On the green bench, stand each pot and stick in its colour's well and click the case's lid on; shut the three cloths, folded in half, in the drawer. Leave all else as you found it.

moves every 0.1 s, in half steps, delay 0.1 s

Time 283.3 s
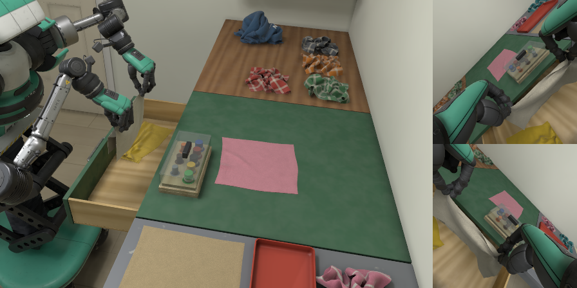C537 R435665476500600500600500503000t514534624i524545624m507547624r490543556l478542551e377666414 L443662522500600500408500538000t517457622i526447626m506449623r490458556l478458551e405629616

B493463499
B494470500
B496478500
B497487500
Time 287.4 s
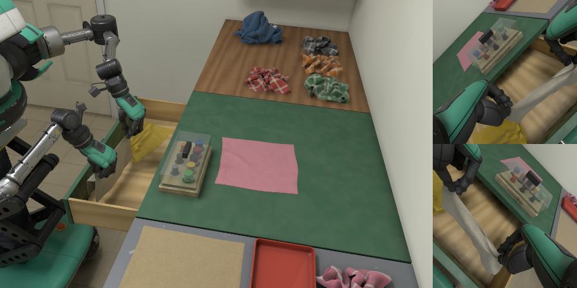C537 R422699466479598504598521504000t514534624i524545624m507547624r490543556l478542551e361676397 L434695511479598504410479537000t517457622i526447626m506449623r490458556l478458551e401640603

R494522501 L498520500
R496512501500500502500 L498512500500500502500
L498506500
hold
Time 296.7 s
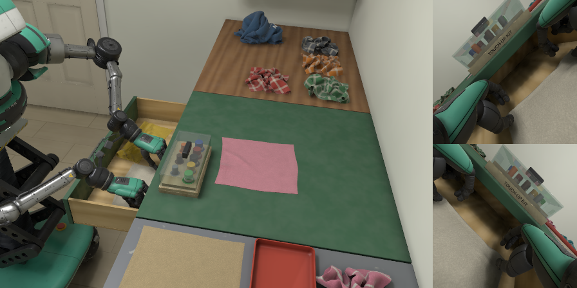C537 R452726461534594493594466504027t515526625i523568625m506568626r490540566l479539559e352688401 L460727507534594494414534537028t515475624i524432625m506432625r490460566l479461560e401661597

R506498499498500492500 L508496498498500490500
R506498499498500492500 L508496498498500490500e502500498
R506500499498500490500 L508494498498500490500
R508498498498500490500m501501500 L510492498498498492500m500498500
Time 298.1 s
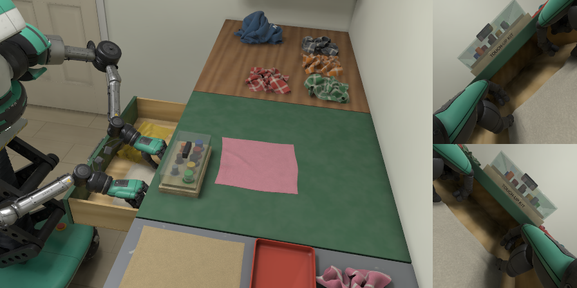C537 R455726460546588492589454506027t515525625i523568625m506567624r490540566l479539559e350690401 L463728506546588491419546536028t515475624i524432625m506433625r490460566l479461560e401664597

R502494500m500505501 L506486501m500494501
R500494500m500505501 L504488501
R496496501 L500490502m500494500
R492494502 L497492503
R484492504 L490492502
R480490504500500502500 L484490504
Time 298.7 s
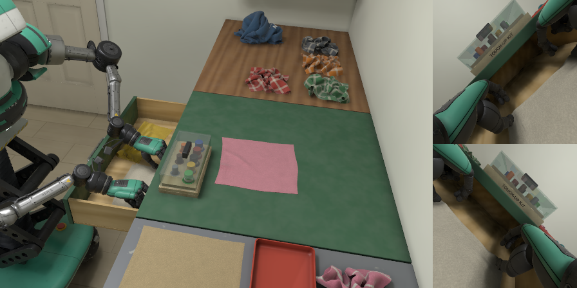C537 R454726460546588492589454505029t515525625i523568625m506571625r490540566l479539559e350690401 L462728506546588491419546536030t515475624i524432625m506429625r490460566l479461560e400664597

R478492503501500504500m500499500 L480490504500500502500m500498500
R480490504501500504500m500497500 L479490505501500504500m501500500
R480490502 L479490505501500504500m500503500
R480486504501500506500m500498500 L478486503501500506500m500505500
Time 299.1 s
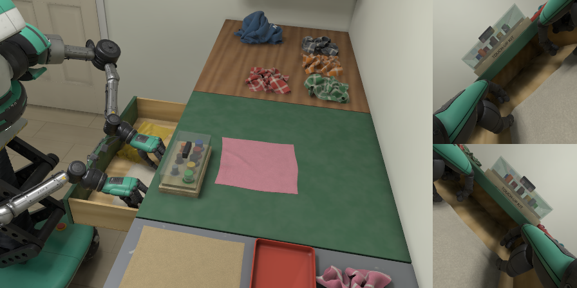C537 R450724461545589492589456505029t515525625i523568625m506571625r490540566l479539559e348690400 L459726507545589492418545536031t515475624i524432625m506427626r490460566l479461560e399664599

R480480502500500510500 L480482502502500508500
R480472504501500512500 L482476502502500510500
R480468504503500514500 L482470502503500514500e502472510
R482466504504500516500 L482464504504500516500e502468510
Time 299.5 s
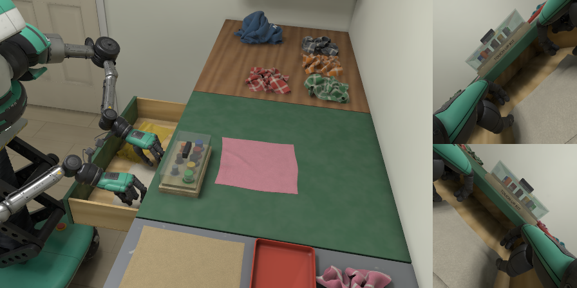C537 R445720462538592493592462505028t515526625i523568625m506569625r490540566l479539559e349687398 L454722508540591493416540537029t515475624i524432625m506431626r490460566l479461560e399660601

R484464502502500518500 L482462504502500518500e500468510
R484462502502500518500 L482460502502500518500
R486460503504500516500 L484460502504500518500
R490454502504500516500 L488456503504500518500
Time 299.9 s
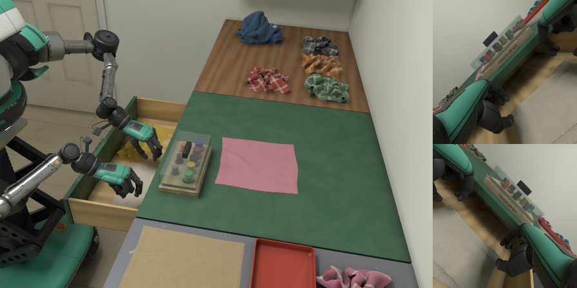C537 R442714462528596495596472504028t515526625i523568625m506569625r490540566l479539559e351685397 L451715508530595494412530537028t515475624i524432625m506432626r490460566l479461560e399655603

R496448501502500516500 L494446501504500518500
R498442500502500516500e535474502 L496440501504500516500
R498442500504500516500 L498440500502500516500
R500440500504500516500 L498440500502500518500e505462497
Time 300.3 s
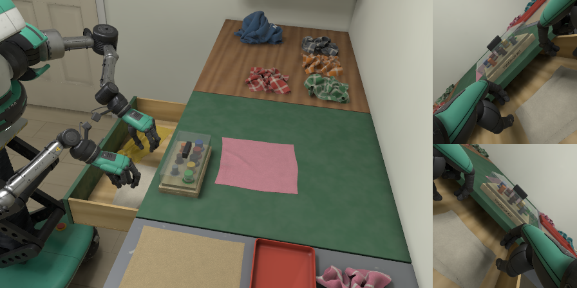C537 R440704463517598496598483503028t515526625i523568625m506569625r490540566l479539559e356681397 L448705509518598497409518538028t515475624i524432625m506432626r490460566l479461560e399649604

R500442500502500518500 L500438500504500518500
R500444500502500516500 L498440498504500516500
R498450502503500514500 L498448498501500514500
R500460500502500510500 L498460500501500512500
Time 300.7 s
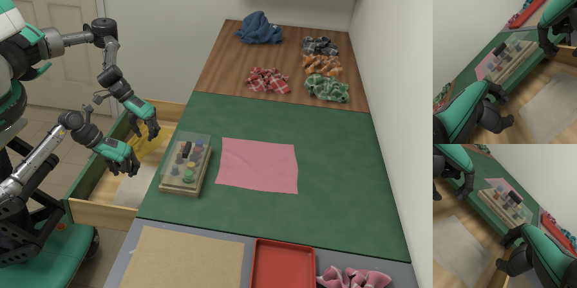C537 R439692463506600499600494503028t515526625i523568625m506569625r490540566l479539559e363676399 L448693509506600499408506538028t515475624i524432625m506432626r490460566l479461560e401643603

R500474500502500508500 L500472500502500508500
R500486500 L500486500
L500494500
hold
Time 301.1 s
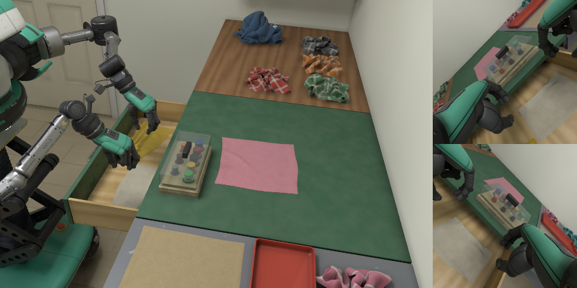C537 R439686463500600500600500503028t515526625i523568625m506569625r490540566l479539559e367674400 L447686509500600500407500538028t515475624i524432625m506432626r490460566l479461560e401640602

hold
R502492500t500495500i500505500m500505500 L502492500t500506500i500494500m500494500
R504486499t500489500i500511500m500511500 L504486499t500512500i500488500m500488500
R508474498t500484500i500515500m500515500 L508474498t500516500i500484500m500484500
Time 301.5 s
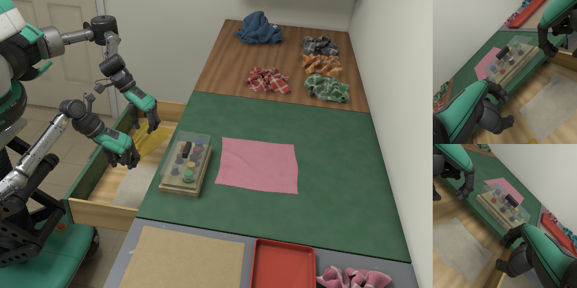C537 R440684463500600500600500503038t515521625i523574626m506574626r490540566l479539559e368673401 L448685509501600500407501538040t515480624i524425625m506425626r490460566l479461560e401640602

R514464497t500483500i500517500m500517500 L512464497t500517500i500483500m500483500
R518452496t500486500i500513500m500513500 L514454497t500512500
R521448495 L518448496t500507500e506476488
R527448492 L525448494e507474486
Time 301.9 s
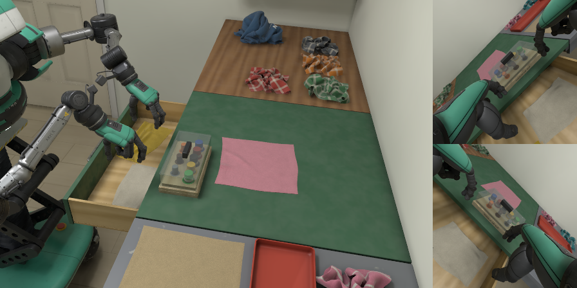C537 R443676462500600500600500503073t515503625i523591626m507591626r490540566l479539559e372669403 L451676508500600500407500538073t515497624i524409625m506409626r490460566l479461560e402636600

R533452491 L531454491
R546462486 L542464486
R557472481500498500500 L555470481
R565484477 L563482478500498500500
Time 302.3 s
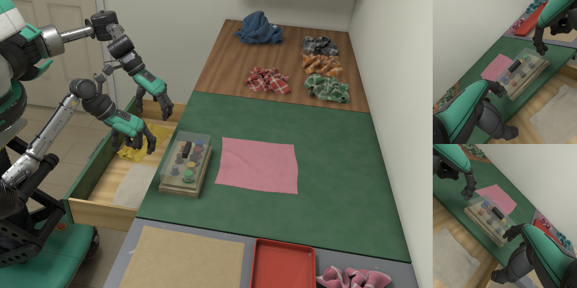C537 R452667459499600500600501504075t515501625i523592626m507592626r490540566l479539559e377664406 L460668506500600500407500538075t515498624i524409625m506409626r490460566l479461560e405633594

R566492475500498498500 L564492475
R568498472 L564498475
R568500474 L566498475500498498500e520498452
R568498474e519476518 L566498475e517494449
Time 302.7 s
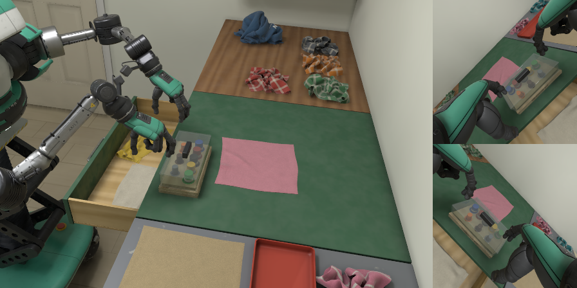C537 R466666454499600500600501505075t515501625i523592626m507592626r490540566l479539559e382660410 L473667500500600500407500537075t515498624i524409625m506409626r490460566l479461560e410633584

R566498475500498498500 L566498475e517496447
R568496472 L564498475500498498500e516498443
R566500475 L564500475e513500440
R561498478 L559498479
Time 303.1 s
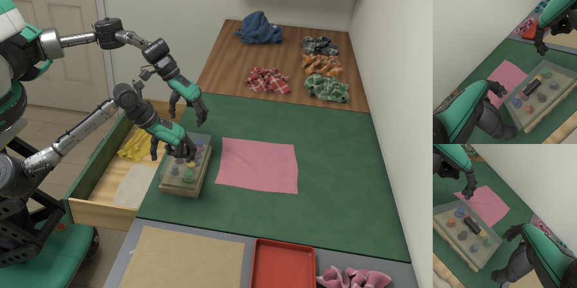C537 R480666448499600500600501506075t515501625i523592626m507592626r490540566l479539559e386654416 L487667495500600500407500536075t515498624i524409625m506409626r490460566l479461560e414632572

R551498480 L551498480498498498500
R536500486500498498500 L534500486
R524498490 L523498493
L512498497
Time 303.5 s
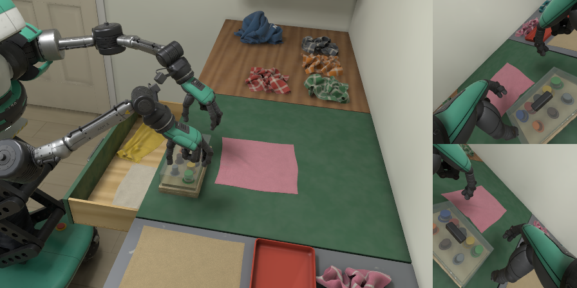C537 R488666445499600500600501507075t515501625i523592626m507592626r490540566l479539559e389650421 L495667492500600499406500535075t515498624i524409625m506409626r490460566l479461560e415632564

hold
hold
hold
B501501500
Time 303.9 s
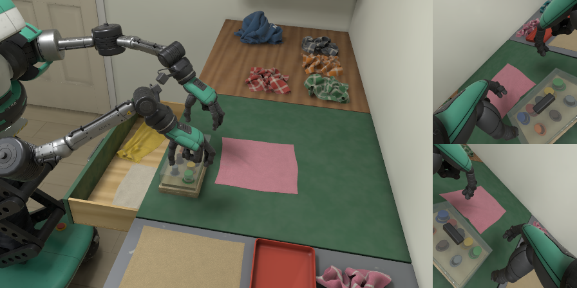C537 R489666445500600500600500507075t515501625i523592626m507592626r490540566l479539559e390650421 L496667492500600499406501535075t515498624i524409625m506409626r490460566l479461560e415632562

B505503501
B511506501
B518509502
R506502501500500500500 B523513503
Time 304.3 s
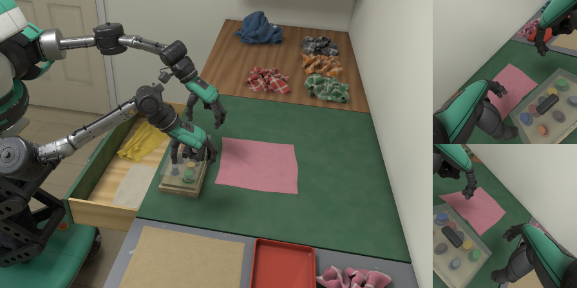C537 R492666446500600500600500507075t515501625i523592626m507592626r490540566l479539559e392650422 L498666493501600499406501535075t515498624i524409625m506409626r490460566l479461560e417632563

R504502501 B527515504
B529517504
B531518505
B533519505
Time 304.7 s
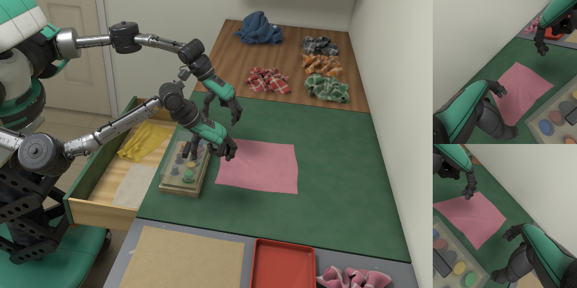C537 R505666453500600500600500508075t515501625i523592626m507592626r490540566l479539559e404650427 L512667500500600499406501534075t515498624i524409625m506409626r490460566l479461560e428633568

B533518505
B531518504
B529516504
B525514503
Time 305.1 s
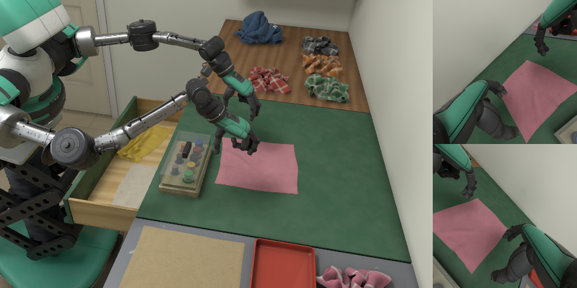C537 R523666461500600500600500509075t515501625i523592626m507592626r490540566l479539559e423650435 L528667508500600499405500532075t515498624i524409625m506409626r490460566l479461560e445633576

B521511503
R498498498 B515509502
B510506502
hold
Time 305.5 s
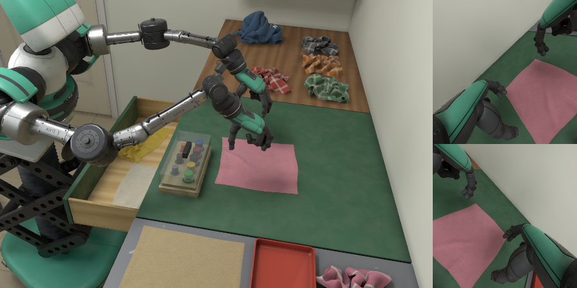C537 R530666465500600500599500510075t515501625i523592626m507592626r490540566l479539559e430650438 L535667512500600499405500532075t515498624i524409625m506409626r490460566l479461560e451632579

hold
hold
hold
hold
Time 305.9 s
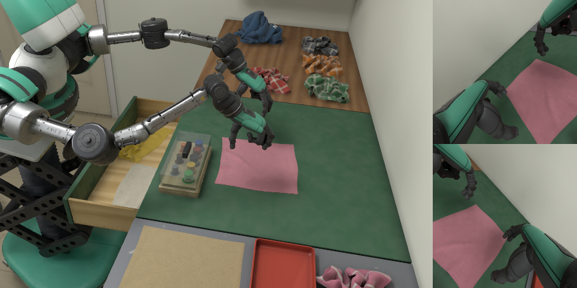C537 R530666465501600500599499510075t515501625i523592626m507592626r490540566l479539559e432650438 L535667512501600499405501531075t515498624i524409625m506409626r490460566l479461560e452632580

hold
hold
hold
hold
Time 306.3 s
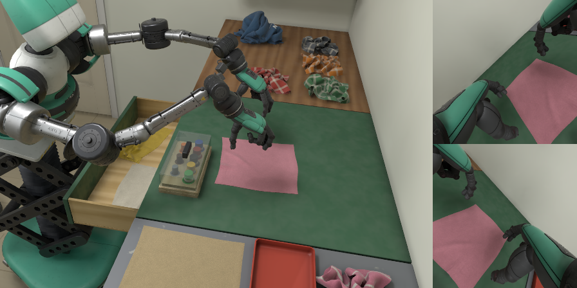C537 R530666466500600500599500510075t515501625i523592626m507592626r490540566l479539559e432650438 L535667513500600499405501531075t515498624i524409625m506409626r490460566l479461560e452632580

R502504500 L502504500
R504510499 L504510499
R508522499 L507520497
R511530496 L513528495
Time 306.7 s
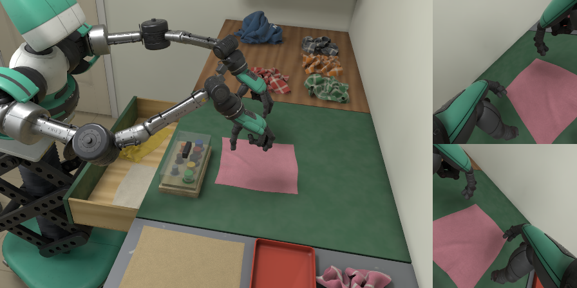C537 R531668465500600500599500510075t515501625i523592626m507592626r490540566l479539559e432650439 L536669512500600499405501531075t515498624i524409625m506409626r490460566l479461560e452634579

R513538495 L517538495
R517542495 L517542495
R517544493 L517544495
R517544493 L519544494
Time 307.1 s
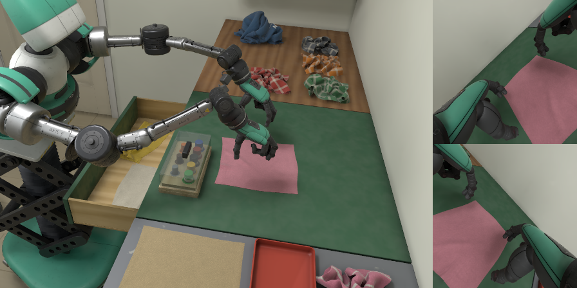C537 R534676464500600500599500510075t515501625i523592626m507592626r490540566l479539559e432652440 L540676511500600499405500531075t515498624i524409625m506409626r490460566l479461560e453637577

R517546495 L517546495
R515546495 L515544495
R511540496500502500500 L511540496
R508532499 L507534497502500500500
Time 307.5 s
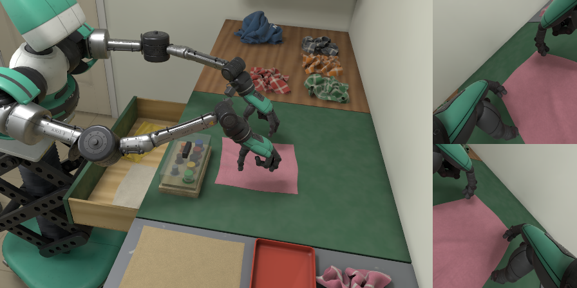C537 R538686463500600500599500510075t515501625i523592626m507592626r490540566l479539559e433654443 L543686510500600499405500531075t515498624i524409625m506409626r490460566l479461560e453641572

R504528499 L504530499
R500530498 L502530500
R500532498 L502530500
R502530500 L502530498
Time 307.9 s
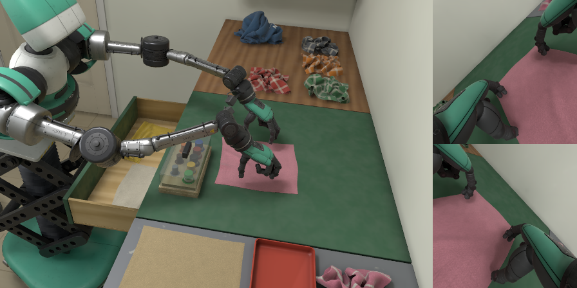C537 R538692463500600500600500510075t515501625i523592626m507592626r490540566l479539559e433657444 L544693510500600500405500532075t515498624i524409625m506409626r490460566l479461560e453644569

R502522500 L500522500
R500514500 L500514500
R498510500 L500508502
R498508500 L500508500
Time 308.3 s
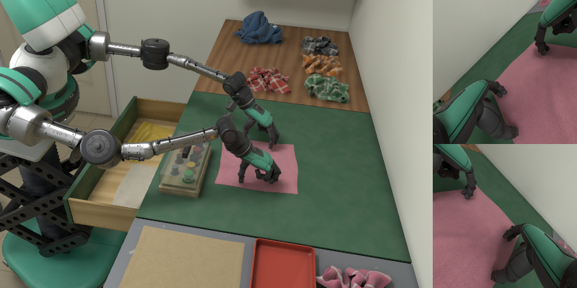C537 R539697463500600500600500510075t515501625i523592626m507592626r490540566l479539559e432659445 L544697510500600500405500532075t515498624i524409625m506409626r490460566l479461560e452647568

R500508498 L500508500
R500506500 L500506500
R500504500 L498504500
Rt500503500i500499500m500498500
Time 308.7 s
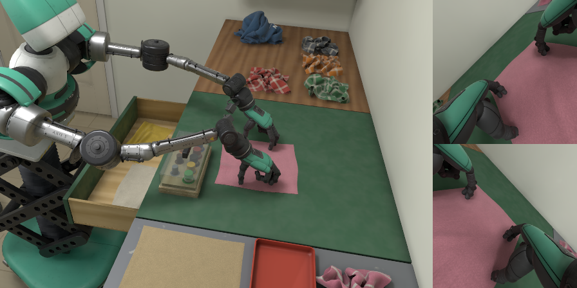C537 R539698463500600500600500510075t515501625i523592626m506592625r490540566l479539559e432659445 L544698510501600500405501532075t515498624i524409625m506409625r490460566l479461560e452647568

R500504500t500507500i500497500m500496500r500501498l500501498
Rt500509500i500496500m500495499r500500497l501500497
Rm500495500r500500497l501501497
Rt500505500i500498500m500496500r500500497l501501498
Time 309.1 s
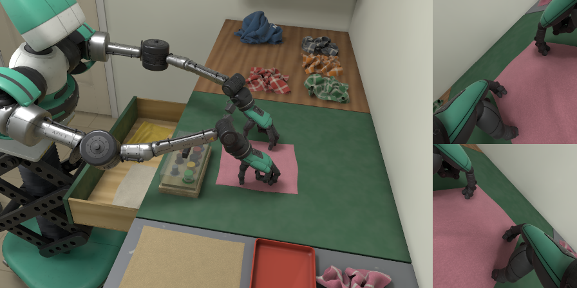C537 R539698463500600500600500510069t515504625i523589626m507589625r490540564l479539557e432659445 L544698510501600500405501532075t515498624i524409625m506408625r490460566l479461560e452648569

Rt500507500i500497500m500496500r500500497l500500498 Lt500497500i500503500m500503500
Rt501516499i500492500m500492499r500501498l500500498 Lt500495500i500505500m500505500
Rt501527497i499487499m499486498r500501498 Lt500495500i500505500
Rt502530496i499484499m499486498r500501498l500501498 Lt500495500i500505500m500505500
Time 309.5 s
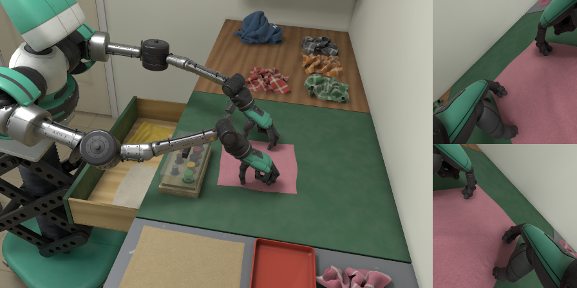C537 R539698463500600500600500510048t515517624i523582625m506579624r491541560l479540554e432659445 L544698510501600500405501532069t515495624i524413625m506409625r490460566l479461560e452648569

Rt502526494i499484498m500486498r499501497 Lt500495500i500505500m500505500
Rt501518495i499483498m500487498l500501498 Lt500495500i500505500
R498504498500500500500t501512496i499484497m500488498r500501498 Lt500495500i500505500m500505500
Rt500508497i500487497m500490498r500501498l500501499 Lt500495500i500505500m500505500
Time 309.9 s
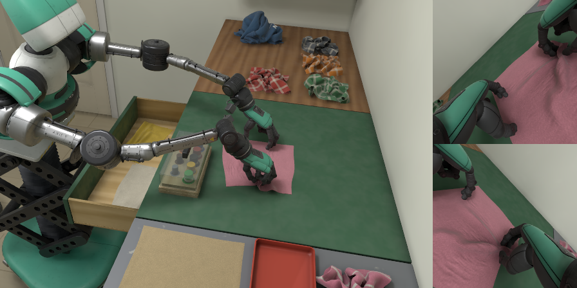C537 R539698463501600500600500510002t517545618i522564624m506562621r490542557l478541552e432660445 L544698510501600500405501532061t515491624i524419625m506411625r490460566l479461560e452648569

Rt500507498i500490498m500492499 Lt500495500i500505500m500505500
R500500500i499491498m500494499 Li500505500m500505500
Rt500508498i499490498m500493499 Lt500495500i500505500m500505500
Rt501509497i499489497m499492498 Li500505500m500505500
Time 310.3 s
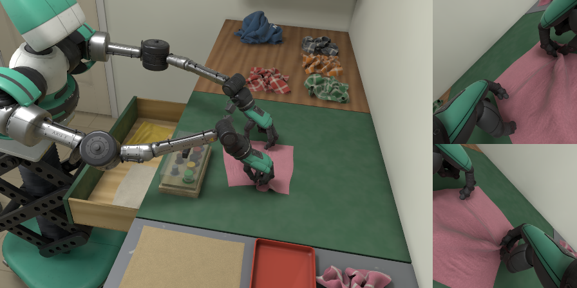C537 R539698463501600500600499510000t517546618i523561624m506558622r490543556l478542551e432660445 L544698510501600500405501532054t515488624i524423625m507415625r490460566l479461560e452648569

Rt501511496i499488497m499491497 Lt500496500i500505500m500505500
Rt500512495i498488496m499491496 Lt500496500i500506500m500505500
Ri498487496m500491497 Lt500496500i500506500m500505500
Rt500513495 Lt500496500i499507500m500505500
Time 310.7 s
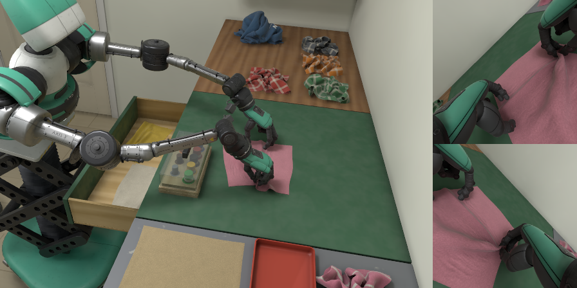C537 R539698463501600500600499510000t518546620i523560624m505555623r490543556l478542551e432660445 L544698510501600500405501532046t515484624i524426626m507420625r490460566l479461560e452648568

Rt500514494m500491496 Lt500496500i499507499m500505500
Ri498486495m500490495 Lt500496500i499503499m500505500
Rt500515493 Lt500496500m500505500
Lt500496500m500505500
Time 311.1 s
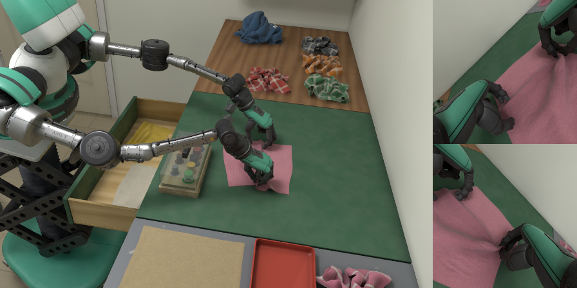C537 R539698463501600500600499510000t518546620i524559625m507555624r490543556l478542551e432660445 L544698510501600500405501532037t515480625i524430625m507426626r490460566l479461560e452648569

Lt500495500m500506500
Lt500495500
Lt500495500m500501499
Lt500495500
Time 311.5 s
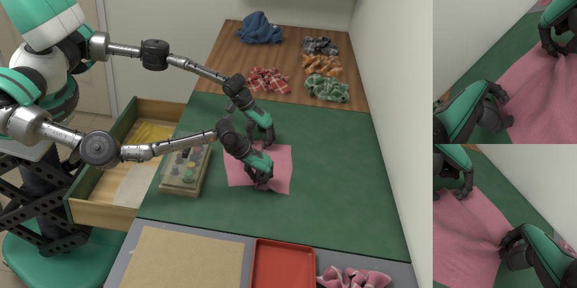C537 R539698463501600500600499510000t518546620i524559625m507555624r490543556l478542551e432660445 L544698510501600500405501532031t515475625i523430625m507428626r490460566l479461560e452648569

Lt500494500
hold
Lt500494499
Lt500493499
Lt500493498i500502500m499502500
Lt502482495i499507499m499507499r500500498l500499498
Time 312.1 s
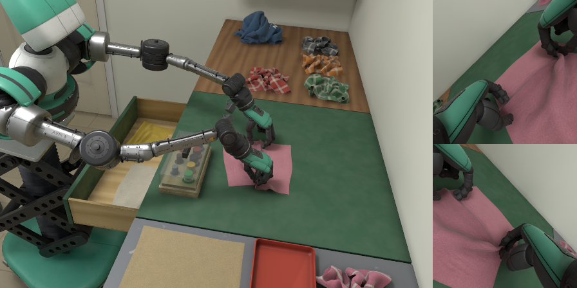C537 R539698463501600500600499510000t518546620i524559625m507555624r490543556l478542551e432660445 L544698510500600500405500532028t515472625i523430625m507429625r490460566l479461560e452648568

Lt503474490i499512497m499511496r500500497l500500497
Rt500516493 Lt503476490i499513496m500511496r500500497l501500497
Lt501486494i499510497m500508497r500500497l501499497
Li499508498r500500497l501499498
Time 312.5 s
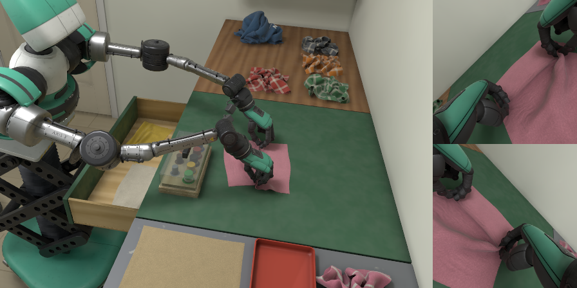C537 R539698463501600500600499510000t518546620i524559625m507555624r490543556l478542551e432660445 L544699510500600500405500532000t517450618i523438623m506439622r490460563l479461557e452648568

Lt501491496i499509498m500505499r500500497l500500498
Ri497485495m498489495 Lt501490495i499510497m500506498r500500497l500500498
Lt501489495i499511497m500506498l500500498
Lm500506498r500499497l500499498
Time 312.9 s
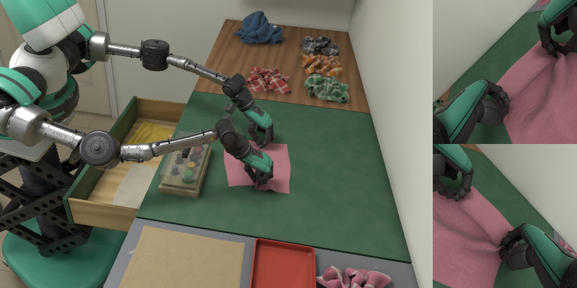C537 R539698463501600500600499510000t518546621i523559625m505554624r490543556l478542551e432660445 L544699510500600500405500532000t517450618i523438624m506440622r490460560l479460554e452648568

Rt501517492 Lt501488495m500506498l500499498
L500502500i498512496m500507497
Ri498485494m501489495 Lt501487494r500499499l500499499
Lm499508497
Li498513496r500499499
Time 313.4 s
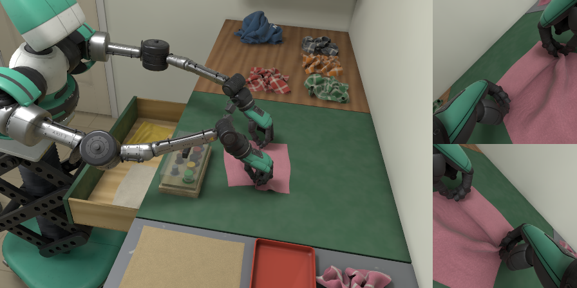C537 R539698463501600500600499510000t518545621i523558625m505554624r490543556l478542551e432660445 L544699510501600500405501532000t518449619i524438625m506441623r490459557l478459551e452648569

Rt500518491 Lr500499499
Rm498489494 Lt501486493r500498499
hold
hold
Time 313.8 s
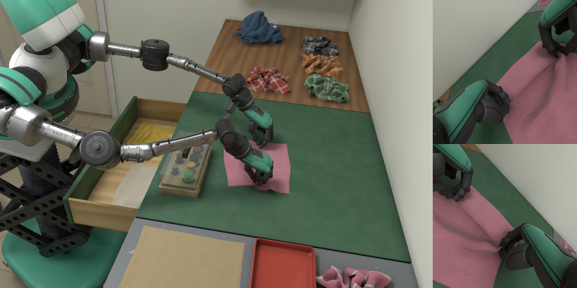C537 R539698463501600500600499510000t518545621i524558625m506554624r490543556l478542551e432660445 L544699510501600500405501531000t518450620i524439625m505443623r490457556l478458551e452648569

Li498513495
Lm500507497r499500500
R500506498
hold
L500504498
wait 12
L500502498500500500500t500489495i498511496m500504498r500500501
L500500498t498506501i499501499m501495501r501502503l501502502
L500496500t497525504i499490500m501485502r500501505l501502506e501490504
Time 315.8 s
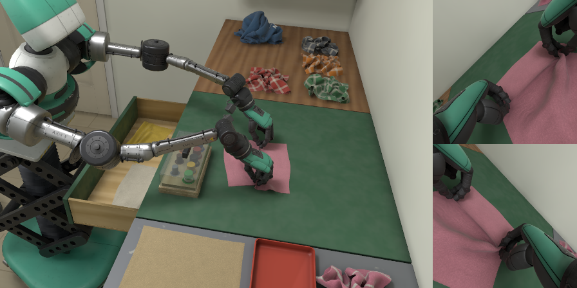C537 R539698463501600500600499510000t518545621i524558625m505554624r490543556l478542551e432660445 L544699510501600500405501531000t518450620i524439625m505443623r490457557l478458551e452648569

L498490500t497531505i499486501m501482503r500501505l501502508
L498488500t498525503i500487501r500501504l500501506
L496490501t500512501i500495500r500500502l500501502
L496494501500500498500t500504500r500500502l500500501
